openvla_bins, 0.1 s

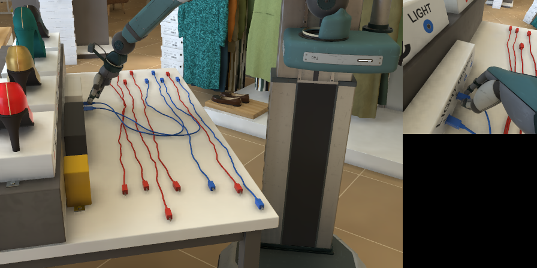R -377 -113 1680, -43 90 -13, -21 4 98, 3, tips 15 34 124, 19 58 126, 6 45 62. Base. Camera 628, 2 -91 -41

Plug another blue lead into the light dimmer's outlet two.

129 127 128 128 128 128 23 128 126 128 128 131 128 128 128 129 128 128 128
